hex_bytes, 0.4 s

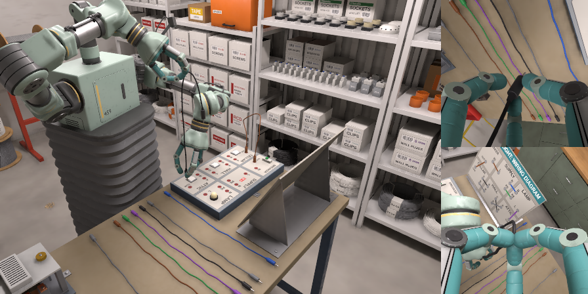R -101 295 915, 76 65 -5, -13 7 -99, 0, tips 0 -9 133, 6 4 133, -6 3 134. L -122 638 929, -30 90 -32, 61 44 66, 21, tips 0 19 147, 16 -9 147, -16 -9 147. Base. Camera 841, -1 50 86, 100 1 0

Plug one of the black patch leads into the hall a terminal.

800800800800800800FFF8008008008008008008008008007E77E0804800800800FFF8007A78027C782280282E824801800800800
